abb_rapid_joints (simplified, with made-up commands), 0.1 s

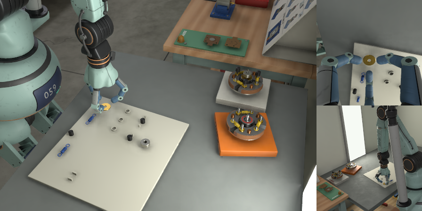R joints 4 24 145 8 4 13, 261 -20 22, 0 0 -100, 91 -42 0, 38, tips 0 -27 132, 23 14 133, -23 13 133. Torso joints 272. Base. Camera 666 -708 717, -24 70 -67, 95 32 0
MoveAbsJ [4.0,23.6,144.7,8.2,3.8,13.0], v10, fine, tool0;
g_MoveTo 37.9;
Set_thumb [0.0,-27.1,132.5];
Set_index [23.2,13.5,132.8];
Set_middle [-23.4,13.5,132.5];
Set_torso [271.9];
Set_base [0.0,0.0,0.0];

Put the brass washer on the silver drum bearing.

MoveAbsJ [4.0,25.6,144.5,13.9,2.0,7.2], v300, fine, tool0;
Set_thumb [0.0,-26.8,132.6];
Set_index [22.7,13.1,132.7];
Set_middle [-22.9,13.3,132.5];
Set_base [-0.1,0.0,0.0];
